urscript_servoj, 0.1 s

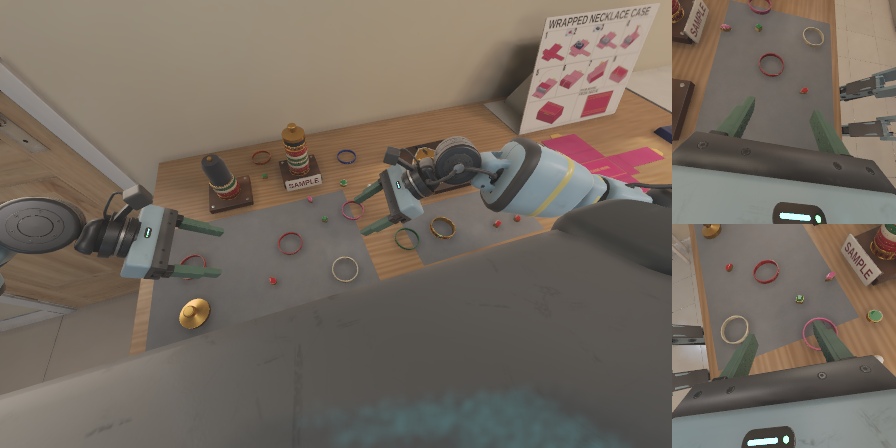R joints 66 62 -55 122 -88 53 -35, 422 -161 906, 13 70 -70, 98 -17 1, 78. L joints 108 63 -99 119 117 -47 125, 405 152 935, -6 -70 -71, -100 8 0, 78. Torso joints 433. Base. Camera 165 -20 1329, 50 -15 -85, -28 -96 0
servoj([1.1498, 1.0856, -0.9662, 2.1318, -1.5438, 0.9276, -0.6088]) # right
rq_move(75) # right
servoj([1.8791, 1.1038, -1.7209, 2.0854, 2.0355, -0.8202, 2.1869]) # left
rq_move(75) # left
set_torso([0.433])
set_base([0.000, 0.000, 0.0000])

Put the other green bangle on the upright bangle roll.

servoj([1.0599, 1.2220, -0.9276, 2.1197, -1.3454, 0.9311, -0.9012]) # right
